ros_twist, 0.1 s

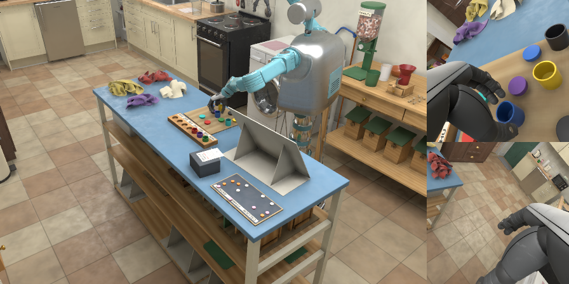R 489 -231 487, 0 0 -100, 100 0 0, 96, tips 15 -12 123, 21 106 124, 4 106 125. L 373 413 50, 0 0 -100, -97 -26 0, 43, tips 15 -18 124, 24 -76 125, 7 -76 125. Base. Camera -790 1971 1090, 51 -66 -55, -79 -61 0

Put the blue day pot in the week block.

right_twist: {linear: {x: 0.000, y: 0.000, z: 0.000}, angular: {x: 0.00, y: 0.00, z: 0.00}}
right_gripper: {position: 0.096}
right_thumb: {thumb_x: 0.000, thumb_y: 0.000, thumb_z: 0.000}
right_index: {index_x: 0.000, index_y: 0.000, index_z: 0.000}
right_middle: {middle_x: 0.000, middle_y: 0.000, middle_z: 0.000}
left_twist: {linear: {x: 0.000, y: -0.005, z: -0.012}, angular: {x: 0.00, y: 0.00, z: 0.00}}
left_gripper: {position: 0.031}
left_thumb: {thumb_x: 0.000, thumb_y: -0.020, thumb_z: 0.000}
left_index: {index_x: 0.000, index_y: 0.060, index_z: 0.000}
left_middle: {middle_x: 0.000, middle_y: 0.060, middle_z: 0.000}
cmd_vel: {linear: {x: 0.000, y: 0.000}, angular: {z: 0.00}}
